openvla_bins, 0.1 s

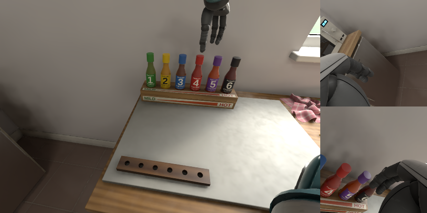R 152 -196 436, 3 75 66, 64 -52 57, 70, tips 15 5 125, 24 89 125, 6 89 125. L -486 153 7, 0 78 63, 58 51 -63, 96, tips 15 12 123, 21 -106 124, 4 -106 125. Base. Head -36 39. Camera 446, 0 -78 -63

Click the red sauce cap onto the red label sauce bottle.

done
